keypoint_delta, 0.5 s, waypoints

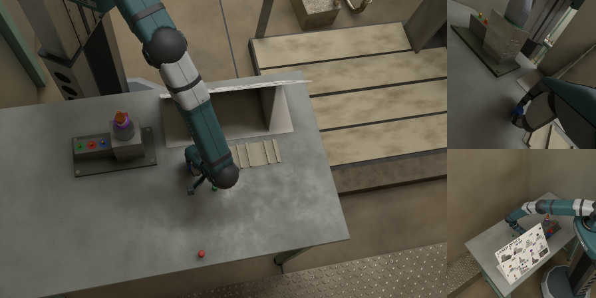R -2 1274 429, -13 99 -5, -41 0 91, 6, tips 15 31 124, 16 61 125, 6 44 70. Base. Camera 1296, 7 93 36, 100 -8 0

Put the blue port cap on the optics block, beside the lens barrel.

R499482501497499502503500491t500503499i500498500m500500497 B500500500
